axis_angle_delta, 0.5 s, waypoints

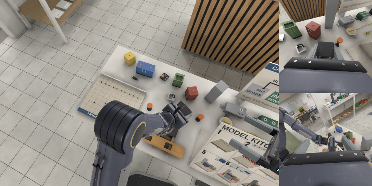R 420 -138 1182, 43 86 -27, 81 -50 -31, 110. L 552 -15 899, 61 -52 -60, -65 -76 0, 49. Base. Camera 230 127 1687, 41 11 -91, 27 -96 0

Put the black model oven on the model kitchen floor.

right position: 0.0 0.0 0.0; rotation: -0.49 -0.86 -0.15 0.1
left position: -1.2 8.8 5.0; rotation: 0.01 0.01 1.00 11.4; gripper: 3.8
